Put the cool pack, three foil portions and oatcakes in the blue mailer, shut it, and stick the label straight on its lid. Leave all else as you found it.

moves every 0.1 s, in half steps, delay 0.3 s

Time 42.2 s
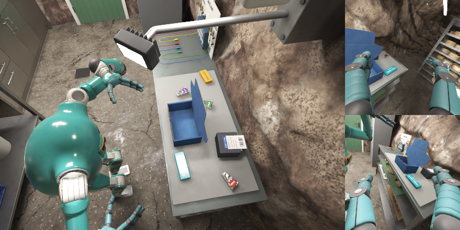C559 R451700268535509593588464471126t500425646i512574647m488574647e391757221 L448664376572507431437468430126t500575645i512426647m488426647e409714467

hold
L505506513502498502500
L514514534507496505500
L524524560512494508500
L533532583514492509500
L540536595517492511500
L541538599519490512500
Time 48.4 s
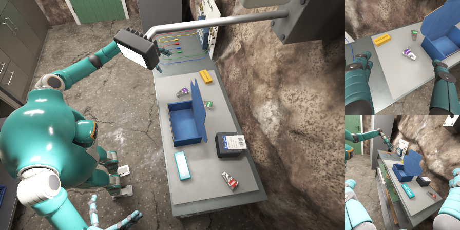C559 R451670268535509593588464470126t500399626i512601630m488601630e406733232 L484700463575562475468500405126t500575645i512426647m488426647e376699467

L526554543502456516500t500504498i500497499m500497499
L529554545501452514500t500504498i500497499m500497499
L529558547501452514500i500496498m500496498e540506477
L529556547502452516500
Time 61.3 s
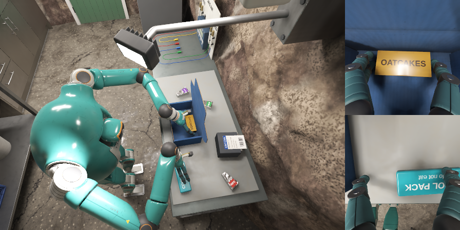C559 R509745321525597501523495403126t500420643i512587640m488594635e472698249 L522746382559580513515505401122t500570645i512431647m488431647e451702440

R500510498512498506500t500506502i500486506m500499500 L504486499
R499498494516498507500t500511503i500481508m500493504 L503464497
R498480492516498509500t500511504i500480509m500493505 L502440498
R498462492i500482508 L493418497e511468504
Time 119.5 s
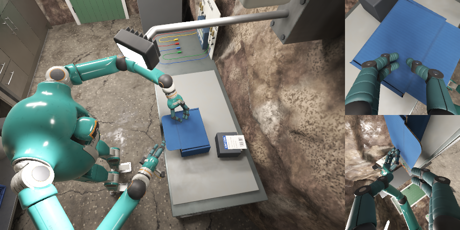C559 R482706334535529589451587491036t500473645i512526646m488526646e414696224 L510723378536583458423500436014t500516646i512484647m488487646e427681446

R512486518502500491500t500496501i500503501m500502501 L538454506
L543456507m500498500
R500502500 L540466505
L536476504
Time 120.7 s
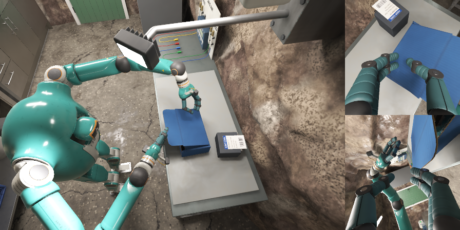C559 R488696344540518590469595495033t500474645i512525647m488525647e422696231 L524706381534584458424499435015t500516646i512484647m488485646e435669431

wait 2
L500500502
R498502502500498500500 L499500504 B501501498
R497502505 L495500507500498500500 B501502495
R499500506500498500500 L494502512500496500500 B502503492
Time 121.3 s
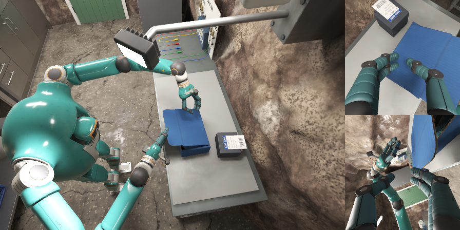C559 R488696344540518590469595495034t500474645i512525647m488525647e422696231 L524706381534584458424499436015t500516646i512484647m488485646e434669431

R498500511500496500500 L491502514500496500500 B502504490
R496500511500494500500 L489500517500494500500 B503506488
R497500513500494500500 L488500521500494500500 B503507486
R495500515500494500500 L487500525500494500500 B503507484
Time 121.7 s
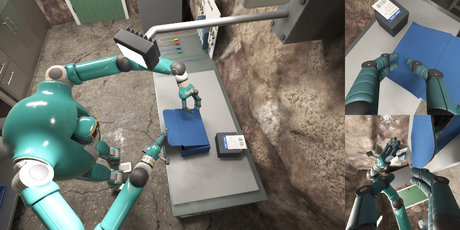C559 R488696344540518590469595495034t500474645i512525647m488525647e421697231 L524706381534584458424499435015t500516646i512484647m488485646e435670433

R496500517500492500500 L485502526500492500500 B504508482
R496500517500492500500 L483500526500492500500 B505509480
R496500519500492500500 L482502529500492500500 B505509479
R495502522500490500500 L481502533500492500500 B505509478
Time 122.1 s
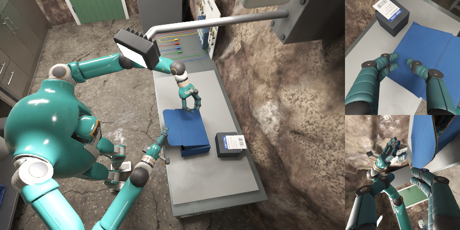C559 R488696344539518590469595495034t500474645i512525647m488525647e419699234 L524706381535584458424499435015t500516646i512484647m488485646e438670439

R492500520500490500500 L480500531500492500500 B505510477
R492500520500490500500 L480498531500490500500 B505510476
R495500522500490500500 L481502533500490502500 B505510476
R494500520500490500500 L481500533500490502500 B505510477
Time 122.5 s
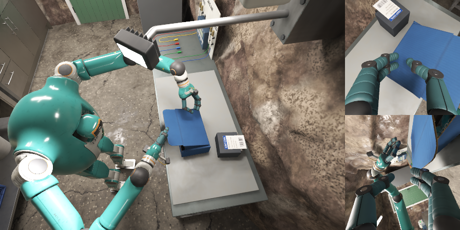C559 R488696345539518590469595495034t500474645i512525647m488525647e416701237 L524706382535584458424499435015t500516646i512484647m488485646e442671446

R494500520500492500500 L480500531500492500500 B505511477
R494500520500492500500 L480500531500492500500 B505510478
R494500520500492500500 L480500531500492500500 B505510478
R494500518500492500500 L482500529500492500500 B504509479
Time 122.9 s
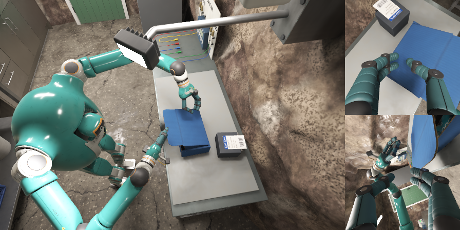C559 R488696344539518590469595495034t500474645i512525647m488525647e412703241 L524706381535584458424499435015t500516646i512484647m488485646e447671453

R495502515500492500500 L485502524500492500500 B504508481
R495500515500492500500 L484500522500492500500 B504507483
R495500513500494500500 L486500520500494500500 B504507485
R496500511500494500500 L490500519500496500500 B503506486
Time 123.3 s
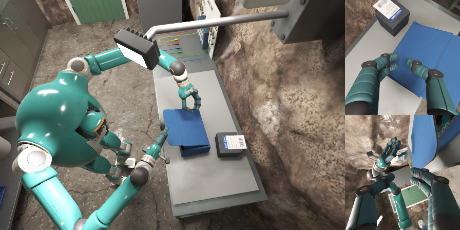C559 R488696345539518590469595495034t500474645i512525647m488525647e409704245 L524706382535584458424499435015t500516646i512484647m488485646e452670459

R496500511 L491500516500496502500 B502505488
R497500507500496500500 L492500512500496502500 B502504491
R497500505 L494500508500498500500 B501503494
B501502496
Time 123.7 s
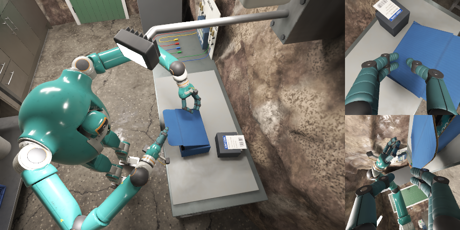C559 R488696345539518590469595495034t500474645i512525647m488525647e408706248 L524706382535584458424499435015t500516646i512484647m488485646e455670463

hold
hold
L500500500
hold
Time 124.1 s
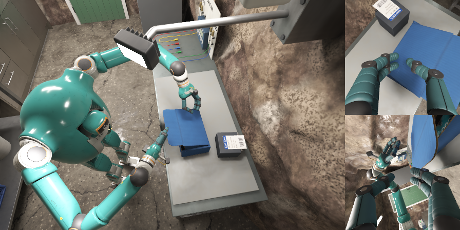C559 R488696345539518590469595495034t500474645i512525647m488525647e407706249 L524706382535584458424499435015t500516646i512484647m488485646e457670464

hold
hold
Lt500506502i500494502m500494502
Lt500530504i500471504m500470504
Lt500560497i500444499m500439498
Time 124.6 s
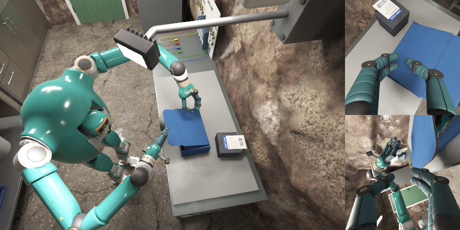C559 R488696345539518590469595495034t500474645i512525647m488525647e407706249 L524706381535584458424499436015t500516646i512484647m488485646e457670464

Lt500569486i500424484m500432489
Lt500557479i500438478m500439478
Lt500535480i500461480m500463480
Lt500518487i500484488
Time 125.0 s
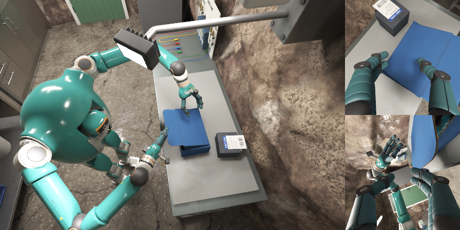C559 R488696345540518590469595495034t500474645i512525647m488525647e407706249 L524706382535584458424499436089t500554649i512449651m488447651e457670464

Lm500492494
hold
hold
R493500504500500498500 L506500515495504497500t500500499
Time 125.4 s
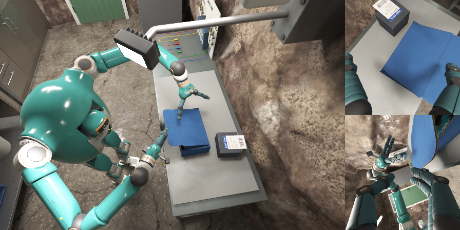C559 R488696345540518590469595495034t500474645i512525647m488525647e407706249 L524706382535584458424499436126t500597631i512399630m488401631e457670464

R481502508499502496500 L513502540490510494500
R470508513501504494500 L511512573484520491500
R461514517502504489500 L501520602475528487500
R463530519501506485500 L481538607468534485500
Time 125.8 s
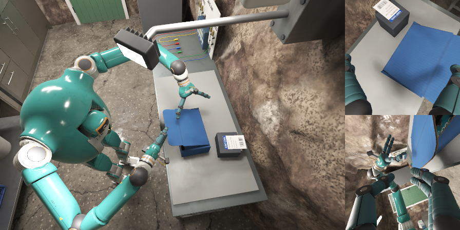C559 R487696345540517590470595495034t500474645i512525647m488525647e406706249 L525706384535582455422499437126t500602626i512398629m488398629e457670465

R472546521501508479500 L461556591465538481500
R487550523501510479500 L451578556467538481500
R502540528502508481500 L453594519467536483500
R510522526501506487500 L464588494475528487500
